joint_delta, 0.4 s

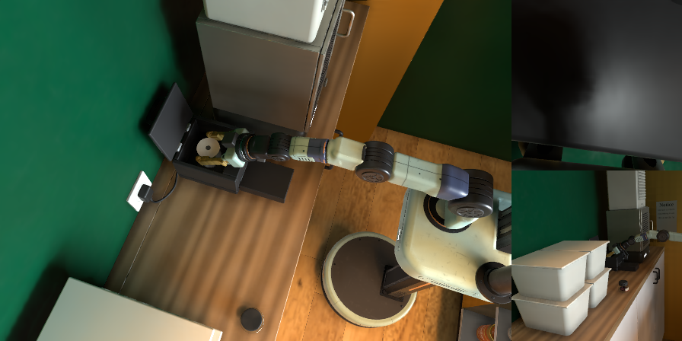R joints -3 71 36 -11 16 13, 666 24 86, 84 -1 -54, 0 100 0, 58. Torso joints 861. Camera 397 415 965, 14 -38 -91, -95 -31 -1

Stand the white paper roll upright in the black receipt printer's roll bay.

R500507481512515489511
